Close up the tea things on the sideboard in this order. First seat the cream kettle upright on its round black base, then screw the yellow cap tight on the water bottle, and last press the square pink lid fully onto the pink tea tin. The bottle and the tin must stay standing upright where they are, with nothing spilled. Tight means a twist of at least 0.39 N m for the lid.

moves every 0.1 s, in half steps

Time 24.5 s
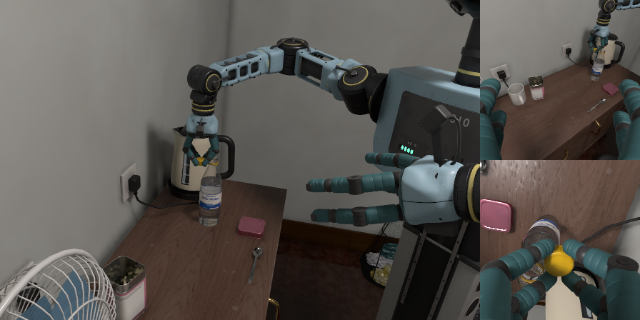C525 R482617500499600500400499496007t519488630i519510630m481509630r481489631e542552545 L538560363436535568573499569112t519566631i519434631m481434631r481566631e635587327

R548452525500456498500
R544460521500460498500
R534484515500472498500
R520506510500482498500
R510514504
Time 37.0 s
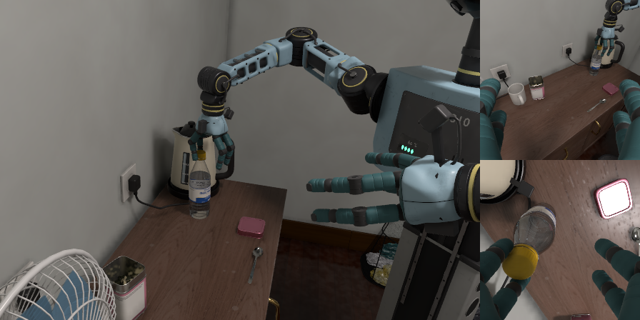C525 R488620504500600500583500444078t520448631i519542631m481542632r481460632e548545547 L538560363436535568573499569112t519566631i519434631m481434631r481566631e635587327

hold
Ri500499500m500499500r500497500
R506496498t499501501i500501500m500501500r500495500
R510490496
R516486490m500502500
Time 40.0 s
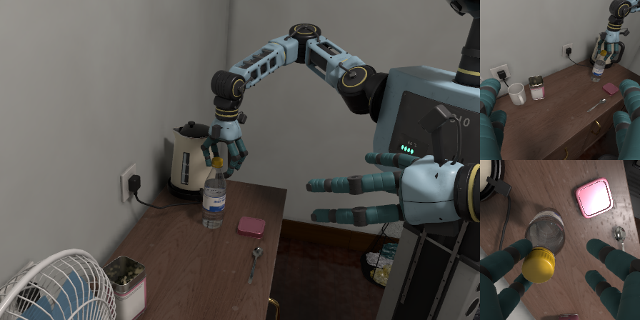C525 R497620498500600500583500444052t519466631i519534631m481535631r481465631e550543548 L538560363436535568573499569112t519566631i519434631m481434631r481566631e635587327

Rt500502500m500499500r500501500
hold
Rm500498500r500501500
Ri500499500r500502500
Rm500499500r500501500
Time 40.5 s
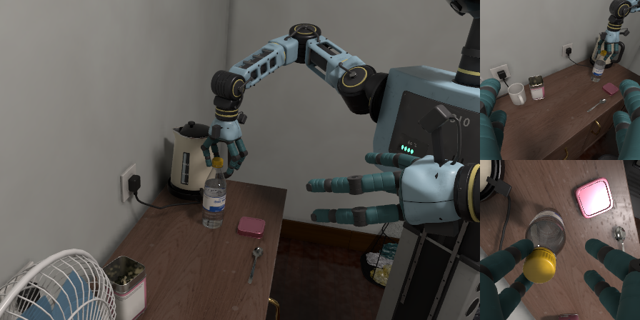C525 R497620498500600500583500444049t519467631i519532631m481533631r481466631e550543548 L538560363436535568573499569112t519566631i519434631m481434631r481566631e635587327

Rt500495500i500506500m500505500r500495500
Rt500487500i500514500m500513500r500488500
Rt500484500i500517500m500516500r500485500
hold
hold
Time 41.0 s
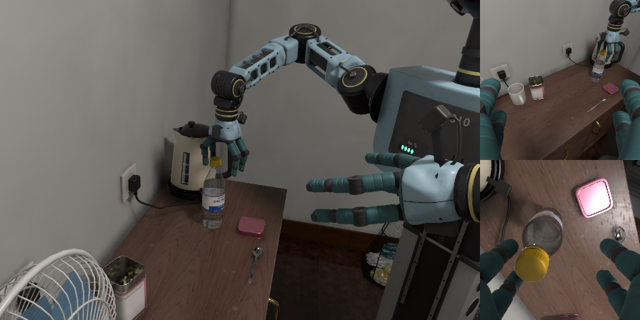C525 R497620497500600500583500444081t519451631i519548631m481548631r481452631e550543548 L538560363436535568573499569112t519566631i519434631m481434631r481566631e635587327

hold
hold
hold
hold
R490510510
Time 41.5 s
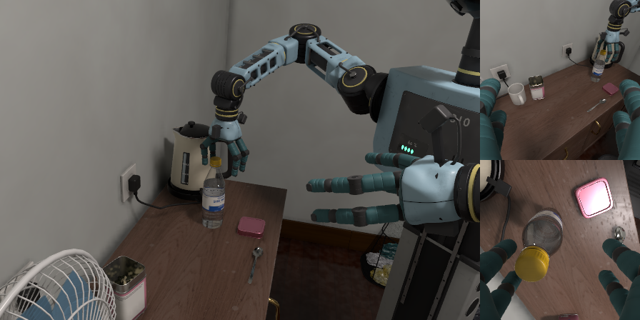C525 R497620498500600500583500444083t519450631i519549631m481550631r481451631e550543548 L538560363436535568573499569112t519566631i519434631m481434631r481566631e635587327

R476522520
R470540527
R474554524
R484564516
R494568508
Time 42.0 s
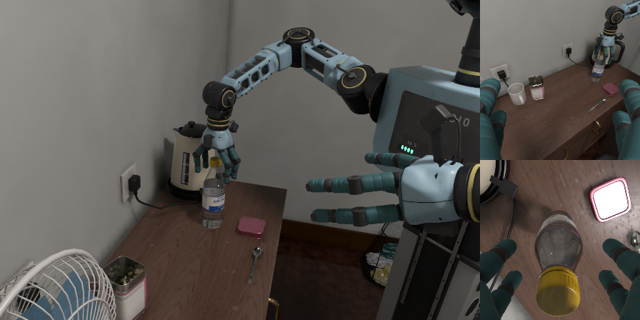C525 R492630502501600500583499444083t519450631i519550631m481550631r481451631e547546547 L538560363436536568573499569112t519566631i519434631m481434631r481566631e635587327

R500558504
R502542500
R502528500
R502520500
R504518500
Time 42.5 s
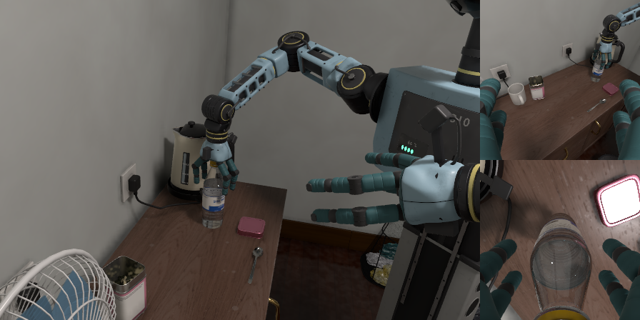C525 R491638502500600500583500444083t519450631i519550631m481550631r481451631e544548546 L538560363436535568573499569112t519566631i519434631m481434631r481566631e635587327

R504516500
hold
hold
hold
hold
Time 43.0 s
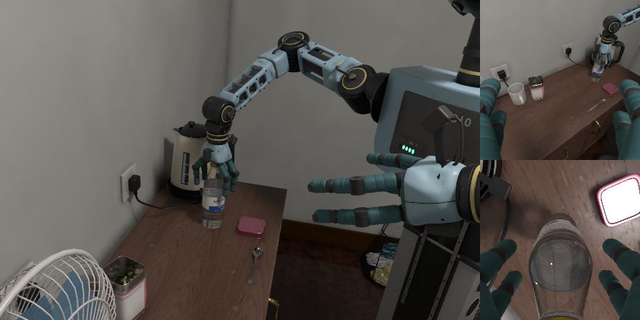C525 R492639502500600500583500444083t519450631i519550631m481550631r481451631e544549546 L539560362436535568573499569112t519566631i519434631m481434631r481566631e635587327

R502516502
R502522504
R502530504
R502536506
R502540506
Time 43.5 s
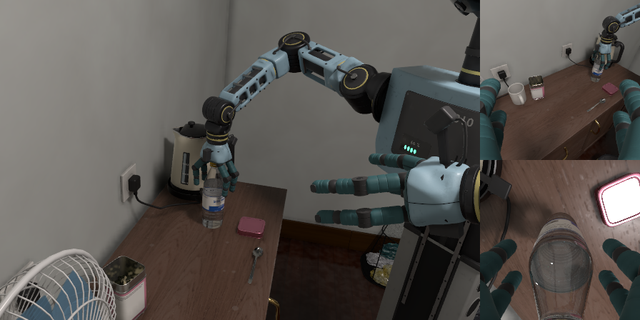C525 R491639502499600500583500444083t519450631i519550631m481550631r481451631e543549546 L540560362436535568573499569112t519566631i519434631m481434631r481566631e635587327

R502542508
hold
R494506504500500500500
hold
R494506504 L492500506
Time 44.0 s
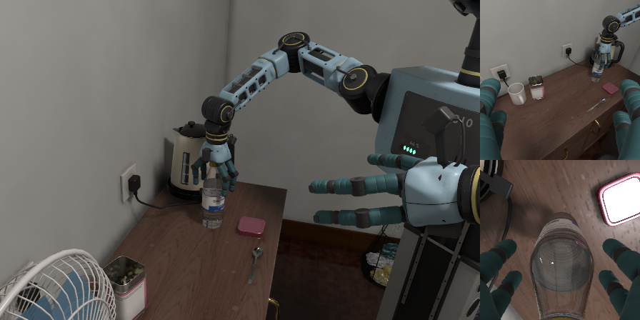C525 R491639502499600500583500444083t519450631i519550631m481550631r481451631e544549546 L539560362436535568573499569112t519566631i519434631m481434631r481566631e635587327

hold
hold
R504510502
R506514502
R506516502
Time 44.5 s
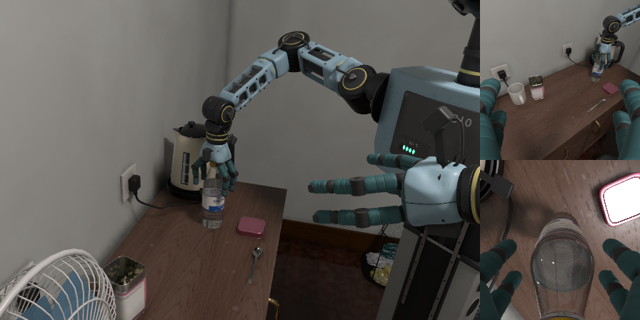C525 R491639502499600500583501444083t519450631i519550631m481550631r481451631e544549546 L539560362436535568573499569112t519566631i519434631m481434631r481566631e635587327

R508518502
hold
hold
hold
hold
